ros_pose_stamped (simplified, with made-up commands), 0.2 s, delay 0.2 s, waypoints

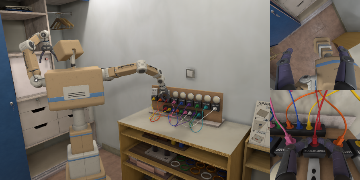R 14 -818 157, 20 -30 -93, 83 55 0, 14, tips 0 -16 144, 0 14 144. L 333 196 588, 15 0 -99, 0 -100 0, 126, tips 0 75 146, 0 -74 147. Base. Camera -1755 35 741, 93 -29 -23, -31 -95 -5
right_pose: {position: {x: 0.0141, y: -0.8183, z: 0.1572}, orientation: {x: 0.465, y: 0.866, z: -0.087, w: 0.164}}
right_gripper: {position: 0.0137}
right_thumb: {thumb_x: 0.0000, thumb_y: -0.0160, thumb_z: 0.1444}
right_index: {index_x: 0.0000, index_y: 0.0143, index_z: 0.1445}
left_pose: {position: {x: 0.3333, y: 0.1960, z: 0.5881}, orientation: {x: 0.997, y: -0.001, z: 0.077, w: 0.002}}
left_gripper: {position: 0.1261}
left_thumb: {thumb_x: 0.0000, thumb_y: 0.0746, thumb_z: 0.1460}
left_index: {index_x: 0.0000, index_y: -0.0741, index_z: 0.1465}
base: {forward: 0.0000, left: 0.0000, turn_left: 0.000}

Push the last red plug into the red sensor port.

right_pose: {position: {x: 0.0012, y: -0.7931, z: 0.1772}, orientation: {x: 0.465, y: 0.865, z: -0.087, w: 0.164}}
right_gripper: {position: 0.0206}
right_thumb: {thumb_x: 0.0000, thumb_y: -0.0193, thumb_z: 0.1454}
right_index: {index_x: 0.0000, index_y: 0.0190, index_z: 0.1455}
left_pose: {position: {x: 0.3328, y: 0.1965, z: 0.5880}, orientation: {x: 0.997, y: -0.001, z: 0.077, w: 0.004}}
base: {forward: 0.0004, left: 0.0005, turn_left: 0.000}
